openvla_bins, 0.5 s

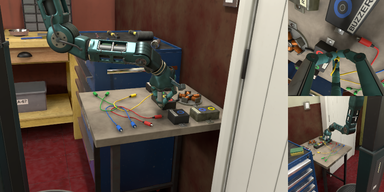R 74 23 1074, 6 76 64, -97 20 -16, 7, tips 0 -6 148, 10 6 151, -14 8 153. Base. Camera 1246, 3 -93 -36

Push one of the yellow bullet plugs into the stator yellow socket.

136 84 157 142 89 128 39 128 122 133 134 131 136 122 131 137 128 128 128
